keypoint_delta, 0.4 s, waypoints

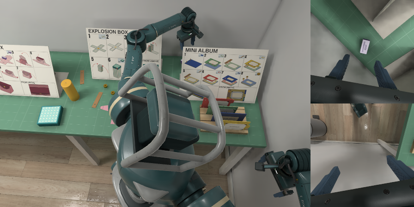R 391 822 184, 1 100 0, -20 0 98, 110. L 158 890 931, 8 100 5, -87 10 -49, 58. Base. Camera 1056, -2 85 52, 100 3 0

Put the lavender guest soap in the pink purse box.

L497651503504502504503499504 B500500500
